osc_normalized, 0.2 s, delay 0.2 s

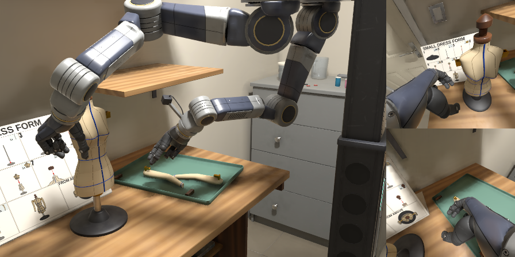R 460 184 121, 41 56 -72, 61 -75 -24, 43, tips 15 18 125, 24 76 126, 6 76 125, -10 40 66, -21 39 59. L 443 500 255, 4 -36 -93, -99 -13 1, 46, tips 15 -16 124, 24 -77 125, 6 -77 125, -10 -40 66, -22 -39 59. Base. Camera -227 1043 560, 51 -81 -30, -85 -52 -3

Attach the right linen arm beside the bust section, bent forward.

[0.003, -0.154, -0.067, -0.093, 0.144, -0.159, 0.10, 0.000, 0.000, 0.000, 0.000, 0.000, 0.000, 0.000, 0.000, 0.000, 0.000, 0.000, 0.000, 0.000, 0.000, 0.000, 0.000, 0.000, 0.000, 0.000, 0.000, 0.000, 0.05, 0.000, 0.000, 0.000, 0.000, 0.000, 0.000, 0.000, 0.000, 0.000, 0.000, 0.000, 0.000, 0.000, 0.000, 0.000, 0.000, 0.000, 0.000]
